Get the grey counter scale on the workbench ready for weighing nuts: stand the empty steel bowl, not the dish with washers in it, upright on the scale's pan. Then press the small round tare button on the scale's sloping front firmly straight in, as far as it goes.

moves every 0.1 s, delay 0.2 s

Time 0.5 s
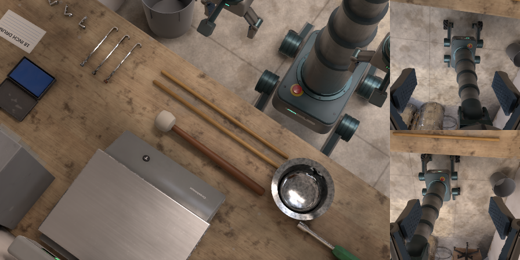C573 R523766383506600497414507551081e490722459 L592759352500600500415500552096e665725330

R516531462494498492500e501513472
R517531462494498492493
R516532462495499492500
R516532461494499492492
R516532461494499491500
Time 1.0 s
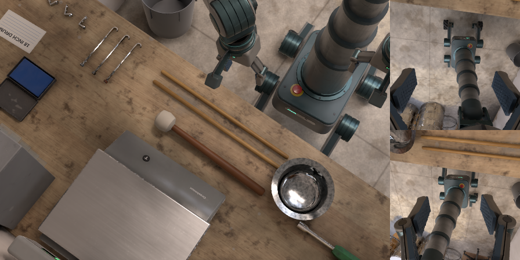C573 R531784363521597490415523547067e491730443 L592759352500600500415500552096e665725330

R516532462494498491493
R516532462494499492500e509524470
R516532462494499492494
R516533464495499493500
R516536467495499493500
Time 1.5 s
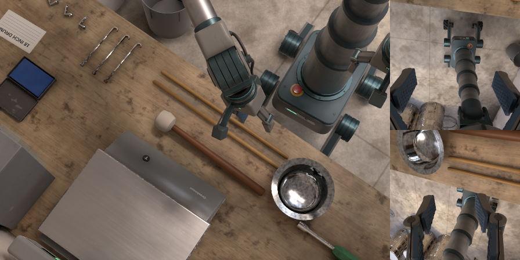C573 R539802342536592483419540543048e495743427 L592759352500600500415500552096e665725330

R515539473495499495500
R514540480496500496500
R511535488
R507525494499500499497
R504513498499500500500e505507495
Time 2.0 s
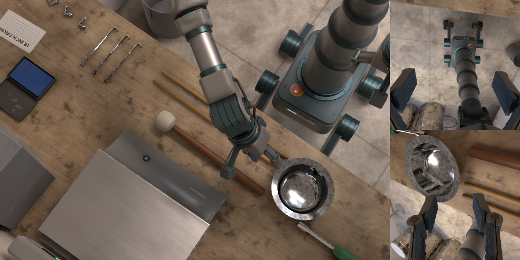C573 R546822328545587479423550539048e500758416 L592759352500600500415500552096e665725330

R502504501
R501499501
hold
hold
hold
hold
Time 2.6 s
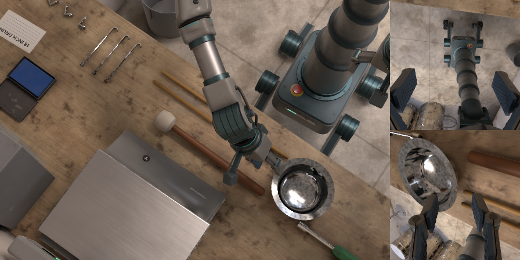C573 R547826327545587478423550539045e501760415 L592759352500600500415500552096e665725330

hold
R501497502
R501497503
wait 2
R500498501
hold
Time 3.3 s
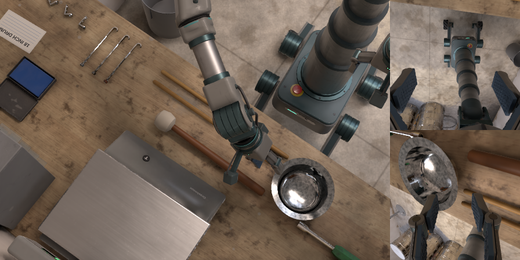C573 R547826327545587478423550539045e501760415 L592759352500600500415500552096e665725330

R502502500500500500497
R506509499
R509517497500500500492
R512524495
R514526494499500500495
R514524495
R511519496
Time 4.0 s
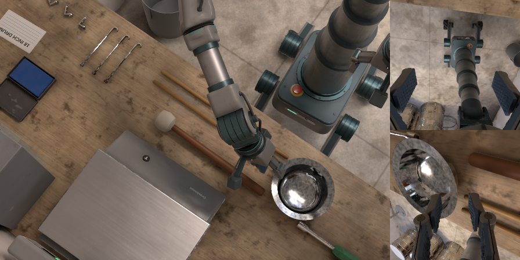C573 R551835325545587478423550539034e505766411 L592759352500600500415500552096e665725330

R508514498
R506509499
hold
R501499501
R500498501500500500468
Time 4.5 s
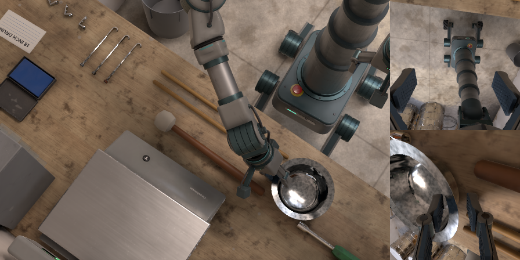C573 R556844323545586478423550539032e509771408 L592759352500600500415500552096e665725330

hold
hold
hold
R500499502
hold
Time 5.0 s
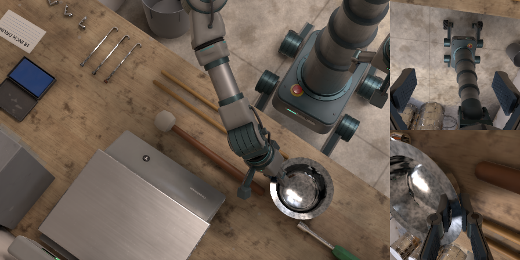C573 R556843323545586478423550539012e509771408 L592759352500600500415500552096e665725330

hold
R500493502
R500485501
R499474500
R497467500e498481499
R495464500e498480499
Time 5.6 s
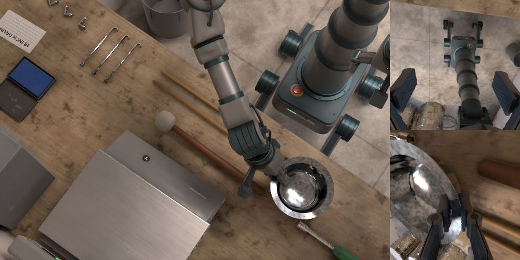C573 R556838323545587478423550539011e508767408 L592759352500600500415500552096e665725330

R493467499
R494475499
R495483500
R497490500
hold
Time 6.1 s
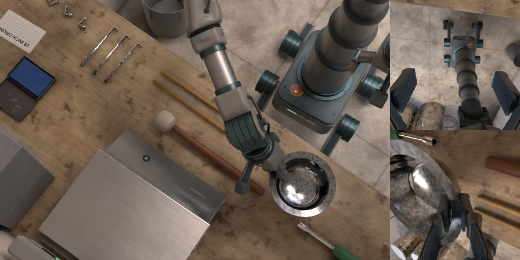C573 R553824322545587478422550539011e506759410 L592759352500600500415500552096e665725330

hold
hold
R494493500500504500500
R487485499500508500500
R477476497500512500500
R471472496500515500500
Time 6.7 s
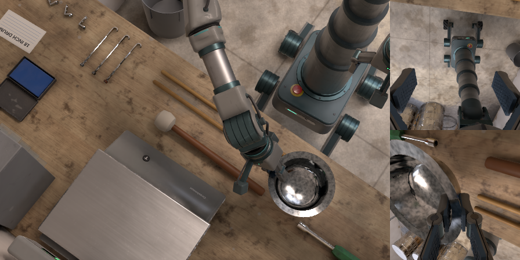C573 R551822321544587476424550542011e505757411 L592759352500600500415500552096e665725330

R466472495500518500500
R465477495500519500500
R464482494500519500500
R465487494500519500500
R464490494499519500500
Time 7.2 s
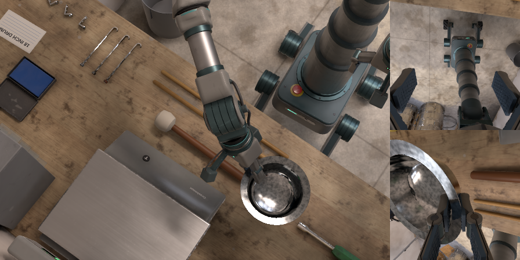C573 R534810318535587465440549563011e501749416 L592759352500600500415500552096e665725330

R465494495499519501500e499493502
R464496495500519501500e501494500
R465496495500519500500e502496498
R465498495500519500500e503498496
R465498494500519501500e504501495
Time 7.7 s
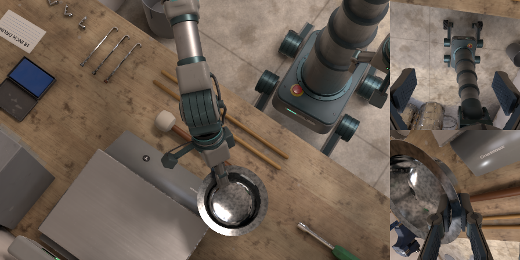C573 R514807315520587456466549580011e500745419 L592759352500600500415500552096e665725330

R465498495500519501500e505501493
R465498495500519501500e506503493
R465497495499519501500e507502491
R466498495500520501500e510504488
R466498495500520501500
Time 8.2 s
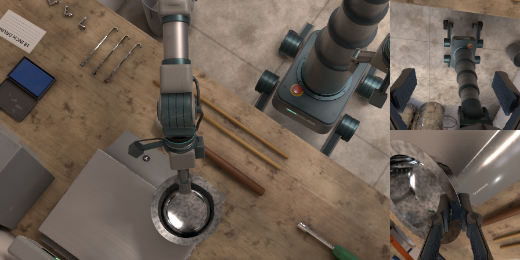C573 R495807311503588452496548588011e501745416 L592759352500600500415500552096e665725330

R467499495500519501500
R468504496499517501500
R472511497499515501500
R482519498500511501500
R492521500500506501500
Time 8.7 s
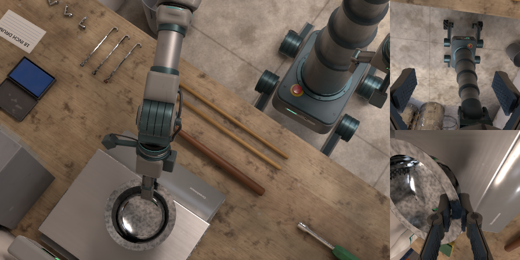C573 R476809308486588455526548584011e507750409 L592759352500600500415500552096e665725330

R499517501
R501511502
hold
hold
R502500503
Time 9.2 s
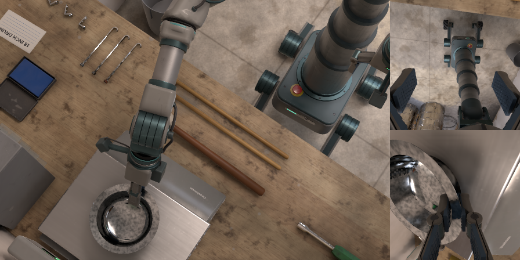C573 R472818307482588455532548581011e509756406 L592759352500600500415500552096e665725330

hold
R502500503500500500520
hold
hold
R502498502
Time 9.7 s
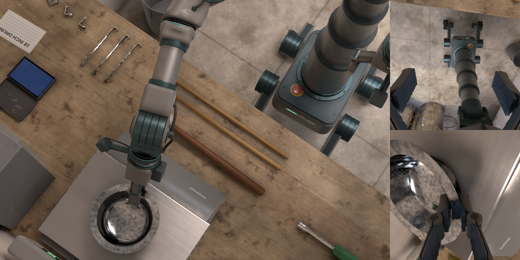C573 R472818307482588455532548581015e509756407 L592759352500600500415500552096e665725330

R502498502
hold
hold
hold
hold
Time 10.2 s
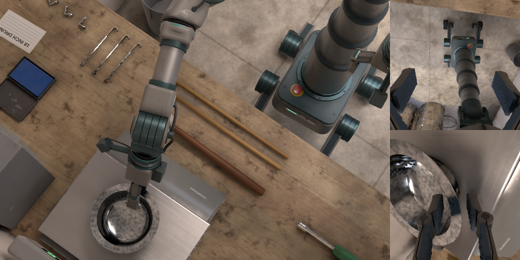C573 R472818307482588456532548582031e509756406 L592759352500600500415500552096e665725330

hold
R503498503
hold
R502497503
hold
hold
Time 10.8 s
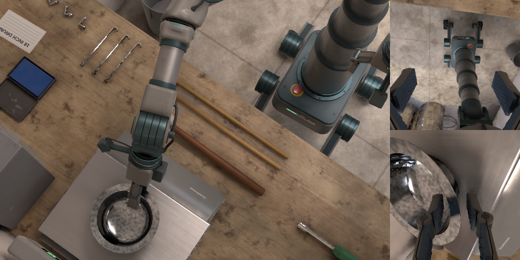C573 R472818307482588456532548582031e509756407 L592759352500600500415500552096e665725330

R503492506
R505483510
R506472516
R508467523501500500492 L501498502
R509477532501501501500
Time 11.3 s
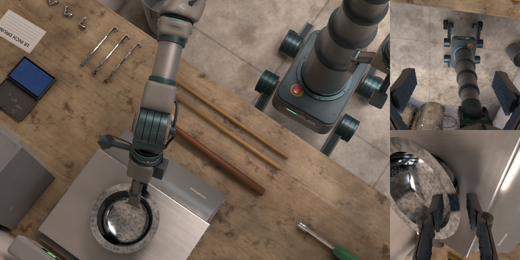C573 R473814310482588455532548582031e505749412 L592759352500600500415500552096e665725330

R510495540501501503482
R510513543501501503500e478494535
R509523541501502503491e479508531
R507527539501502503500e481516527
R507524535501502503495e486513522
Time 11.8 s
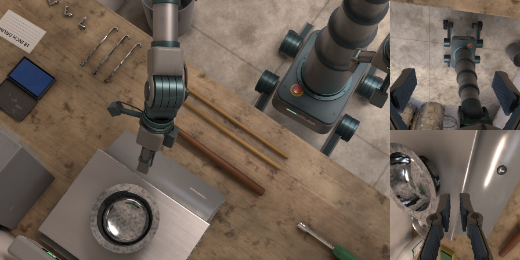C573 R478810328477587456531549581010e493739430 L592759352500600500415500552096e665725330

R506518526501502503500e492509513
R505511517e496505507
R503505509
hold
hold
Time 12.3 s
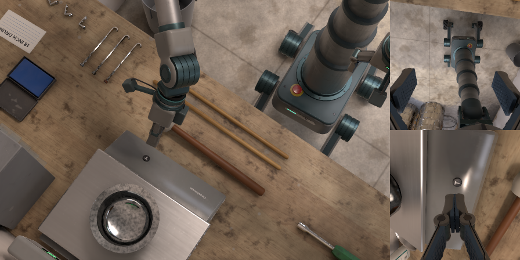C573 R481821342471586458531550581000e489743439 L592759352500600500415500552096e665725330

hold
hold
hold
R502499499
hold
hold
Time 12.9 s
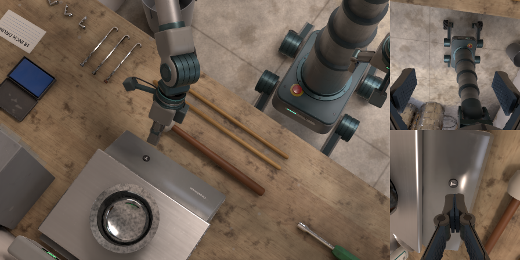C573 R481821342472586458532550581000e489743439 L592759352500600500415500552096e665725330

hold
R498505497
R495513493
R492521490
R492523488
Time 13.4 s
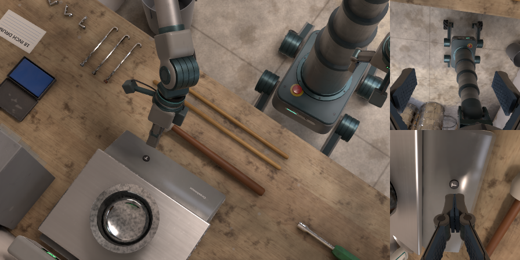C573 R479824340472586458532549581000e489745437 L592759352500600500415500552096e665725330

R494519491
R497512494499500501500
R498508496
R498506497
R499504498
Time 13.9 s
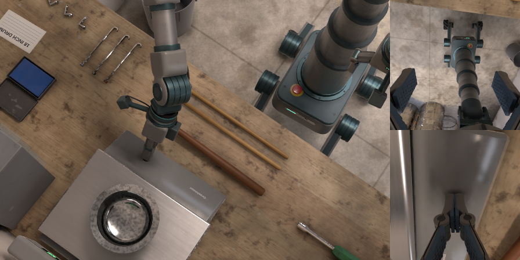C573 R476833335471586458532550581000e491752431 L592759352500600500415500552096e665725330

hold
hold
R501497501
R504489505500500500510
R507480510500500500505
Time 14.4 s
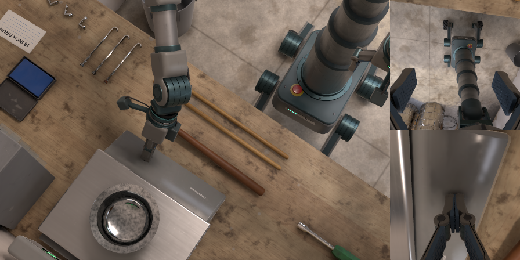C573 R476833335471586458531550581000e491752431 L592759352500600500415500552096e665725330

R510472513500500500531e497481512
R510471514
R509472513500500500540
R508471511
R507468509501500500526
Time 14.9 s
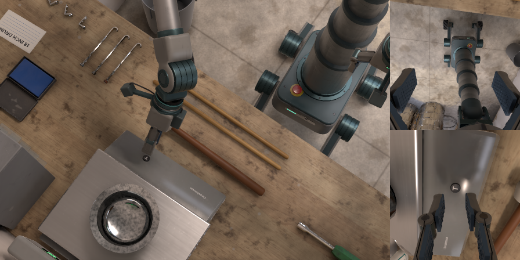C573 R480821341471586457531551580047e489743438 L592759352500600500415500552096e665725330

R506464508
R506461507500500500518
R504467505
R503477503
R502489501
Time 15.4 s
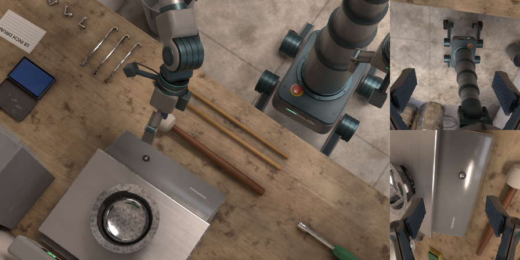C573 R482804345471586457531551580080e488736445 L592759352500600500415500552096e665725330

hold
hold
hold
hold
hold
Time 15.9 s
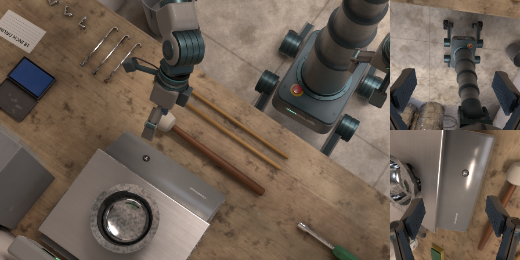C573 R482801345471586458531550581080e488735446 L592759352500600500415500552096e665725330

hold
hold
hold
hold
hold
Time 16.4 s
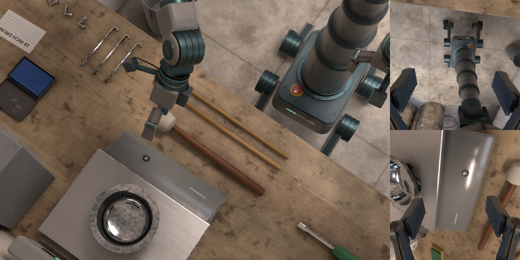C573 R482801345471586458531550581080e488735446 L592759352500600500415500552096e665725330

done
